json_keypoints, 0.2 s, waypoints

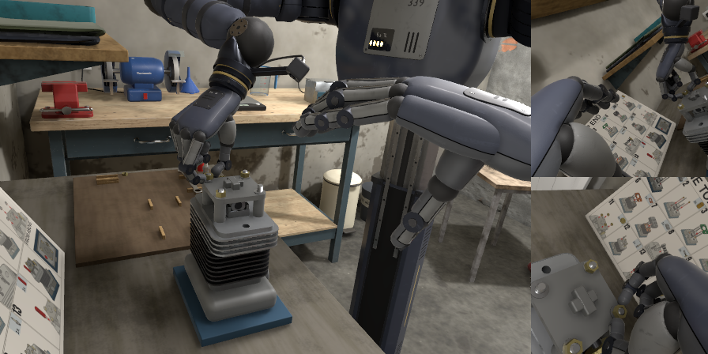R 518 -80 1055, -1 -1 -100, 100 9 -1, 7, tips 18 32 106, 19 63 108, 7 44 66, -10 40 58, -22 40 53. L 594 196 1166, 3 -65 -76, -4 76 -65, 96, tips 15 12 123, 21 -106 124, 4 -107 125, -13 -107 121, -28 -103 103. Base. Camera 895 335 1286, -72 -58 -36, -65 76 7
{"right": {"points": [518.9, -78.6, 1174.7, 504.8, -80.8, 1054.8, 531.5, -78.6, 1054.6], "thumb": [18.0, 31.6, 106.0], "index": [18.8, 62.9, 108.1], "middle": [6.6, 43.8, 66.5], "ring": [-9.5, 40.5, 58.3], "little": [-21.7, 40.2, 52.6]}, "left": {"points": [590.1, 273.5, 1257.7, 591.8, 240.2, 1128.7, 595.9, 151.8, 1203.7], "thumb": [15.3, 12.4, 122.9], "index": [21.3, -105.8, 124.2], "middle": [4.4, -106.6, 125.0], "ring": [-12.6, -106.9, 121.5], "little": [-27.9, -103.0, 103.0]}, "base": [0.0, 0.0, 0.000]}

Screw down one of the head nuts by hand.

{"right": {"points": [520.0, -78.7, 1175.2, 512.9, -90.0, 1055.2, 526.6, -67.5, 1055.2], "thumb": [18.0, 30.6, 106.0], "index": [18.8, 62.6, 108.1], "middle": [6.6, 43.5, 73.0], "ring": [-9.5, 40.2, 65.3], "little": [-21.7, 39.4, 58.7]}, "left": {"points": [589.8, 273.5, 1256.9, 591.6, 240.3, 1127.8, 595.7, 151.8, 1202.7], "thumb": [15.8, 11.6, 123.5], "index": [21.3, -106.0, 124.3], "middle": [3.9, -106.0, 125.4], "little": [-28.1, -104.2, 101.7]}, "base": [-0.1, 0.0, 0.000]}
